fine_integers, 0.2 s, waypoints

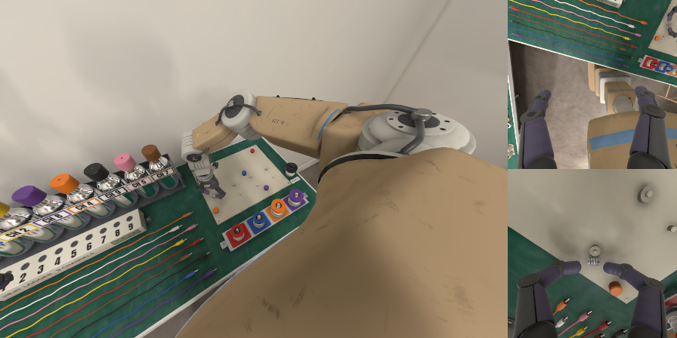R 452 -230 12, 0 0 -100, -94 -34 0, 30, tips 0 -24 130, 0 23 131. L 294 184 448, 0 0 -100, 0 -100 0, 126, tips 0 75 146, 0 -74 147. Base. Head -49 51. Camera 68 -58 665, 41 -48 -77, -76 -65 0
45207,-23030,1172,25713,-18047,35,2999,0,-2361,12950,0,2298,13055,29431,18378,44793,31410,11,-32,12610,0,7455,14602,0,-7400,14657,0,0,0,-8609,8828

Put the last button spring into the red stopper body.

45207,-23030,772,25711,-18054,37,2034,0,-1911,12950,0,2003,13051,29435,18361,44796,31411,11,-18,12610,0,7455,14602,0,-7400,14657,-2,1,0,-8487,8770
